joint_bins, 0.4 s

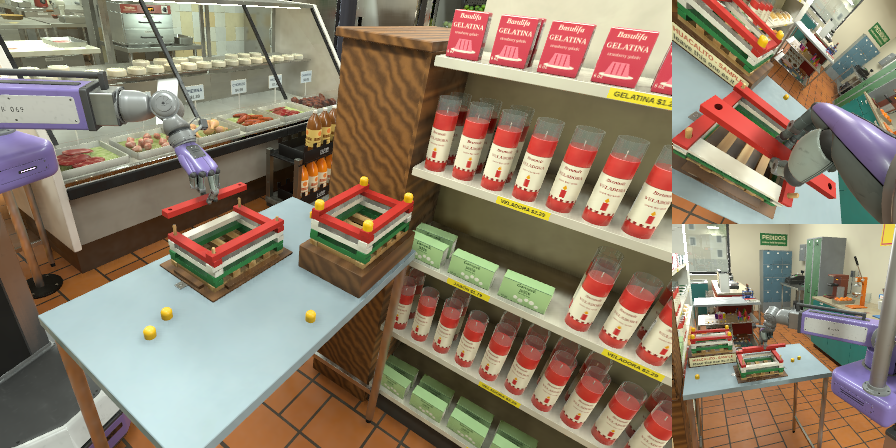R joints -31 92 32 -29 -67 51, 601 251 180, 1 -1 -100, 97 -25 1, 19, tips 16 29 122, 24 63 123, 6 64 123, -8 29 65, -17 31 57. Torso joints 705. Base. Camera 1211 -475 656, -29 81 -50, 92 39 9

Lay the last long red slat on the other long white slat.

122 118 126 124 134 138 12 128 128 128 128 128 128 128 128 128 128 128 128 128 128 128 128 128 128 128
